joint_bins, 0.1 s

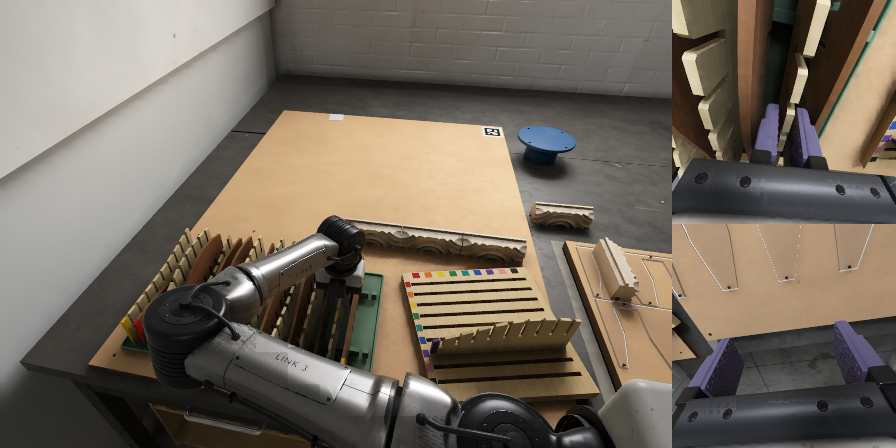R joints 86 77 -74 128 97 -100 52, 379 -360 220, 0 0 -100, 0 -100 0, 94. L joints 95 83 -107 114 -94 79 32, 406 459 91, 0 0 -100, 1 -100 0, 15. Torso joints 243. Camera -130 357 756, 75 16 -64, 20 -98 -1

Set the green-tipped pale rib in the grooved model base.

128 128 128 128 128 128 128 255 128 128 128 128 128 128 128 40 127
